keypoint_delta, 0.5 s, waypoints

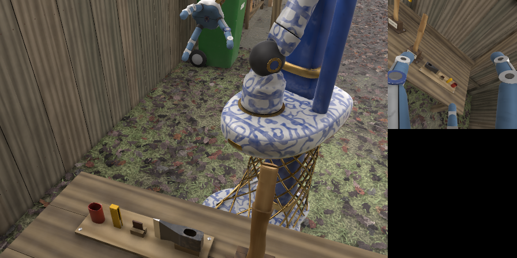R 13 285 831, -24 37 -90, -97 -10 21, 142, tips 0 -82 147, 71 41 147, -71 41 147. Base. Camera 1441, -1 57 82, 100 1 0

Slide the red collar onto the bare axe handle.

R421515460505558555555553496t500516500i484491500m516491500 B500500500
